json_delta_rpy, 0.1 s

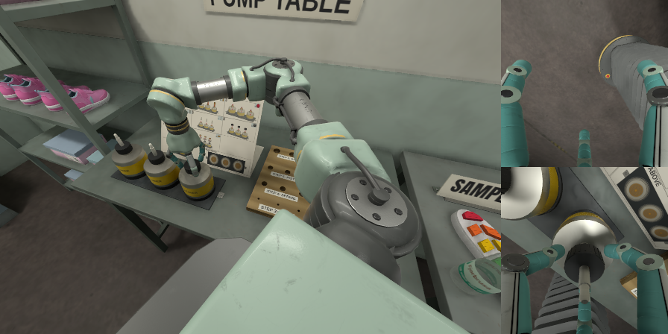R 491 -255 115, 0 -1 -100, -80 -60 0, 60, tips 0 -38 146, 33 19 147, -33 19 146. L 301 383 188, 0 0 -100, 33 -95 0, 142, tips 0 82 147, 71 -41 147, -71 -41 147. Base. Head -50 48. Camera 76 -60 568, 43 -52 -74, -77 -64 0

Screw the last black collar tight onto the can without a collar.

{"right": {"position": {"x": -1.1, "y": 0.1, "z": -0.7}, "rotation": {"roll": 0.0, "pitch": 0.0, "yaw": 11.4}}}
